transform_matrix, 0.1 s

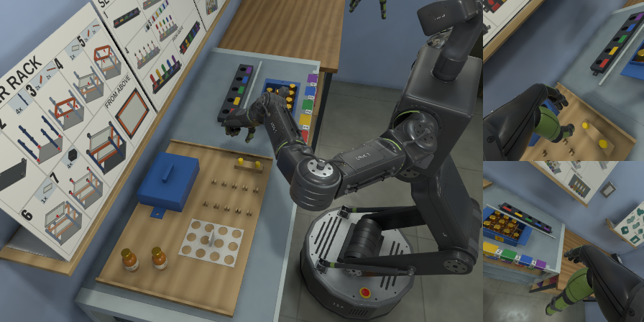R 314 -373 1167, 0 0 -100, 100 0 0, 96, tips 15 -12 123, 21 106 124, 4 106 125, -13 107 122, -28 104 102. L 505 245 980, 5 -2 -100, -99 13 -5, 38, tips 15 -20 124, 24 -73 126, 6 -73 125, -10 -40 66, -21 -39 59. Base. Camera 112 956 1778, 32 -58 -75, -88 -48 0
right matrix: 0.000 1.000 -0.001 0.314 1.000 0.000 0.002 -0.373 0.002 -0.001 -1.000 1.167; gripper: 0.096; thumb: 0.015 -0.012 0.123; index: 0.021 0.106 0.124; middle: 0.004 0.106 0.125; ring: -0.013 0.107 0.122; little: -0.028 0.104 0.102
left matrix: -0.127 -0.991 0.052 0.505 -0.992 0.126 -0.024 0.245 0.017 -0.055 -0.998 0.980; gripper: 0.038; thumb: 0.015 -0.020 0.124; index: 0.024 -0.073 0.126; middle: 0.006 -0.073 0.125; ring: -0.010 -0.040 0.066; little: -0.021 -0.039 0.059
base: 0.000 0.000 0.000

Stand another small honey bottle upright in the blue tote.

right matrix: 0.000 1.000 0.000 0.313 1.000 0.000 0.000 -0.372 0.000 0.000 -1.000 1.168
left matrix: -0.083 -0.995 0.048 0.507 -0.996 0.083 -0.014 0.302 0.010 -0.049 -0.999 0.980; index: 0.024 -0.074 0.125
